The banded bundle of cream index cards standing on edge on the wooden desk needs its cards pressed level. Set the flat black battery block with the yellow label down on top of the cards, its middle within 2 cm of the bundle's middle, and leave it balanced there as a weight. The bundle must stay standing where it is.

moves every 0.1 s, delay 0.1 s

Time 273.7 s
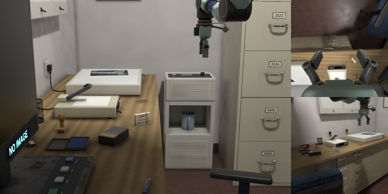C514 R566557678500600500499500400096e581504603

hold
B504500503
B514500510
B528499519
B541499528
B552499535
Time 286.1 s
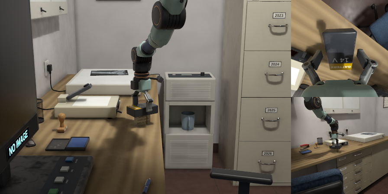C514 R496606646500600500555500417096e522511583

R500467500
R500466500
R500468500
R500475500499500500500
R500484500
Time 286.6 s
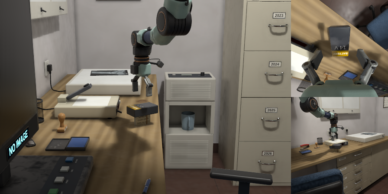C514 R496589646500600501555500417096e525514576

R500493500
hold
hold
hold
hold
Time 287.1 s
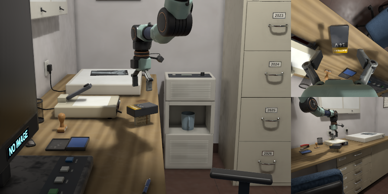C514 R496587646500600500555500417095e525514576

hold
hold
hold
hold
hold
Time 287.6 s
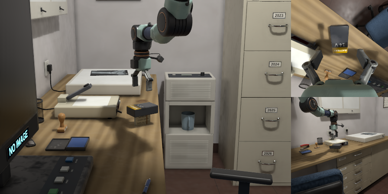C514 R496588646500600500555500417096e525514576

done
